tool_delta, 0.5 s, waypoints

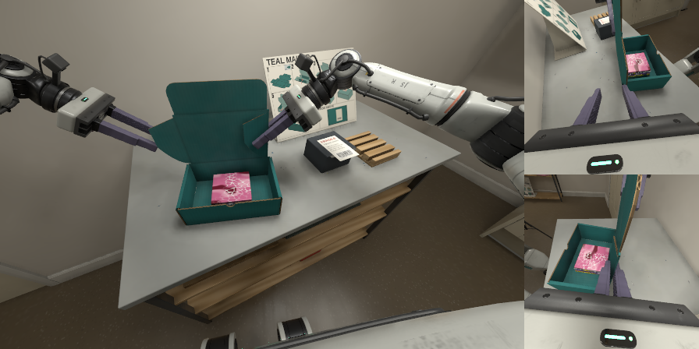R -13 283 401, -76 64 -12, -15 1 99, 8. L -292 278 401, 76 64 11, 15 -1 -99, 50. Base. Head -10 46. Camera 420, 0 72 70, 100 0 0

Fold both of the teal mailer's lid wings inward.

R502499504500500500492 L525554532500500500508 B500500500 E501500
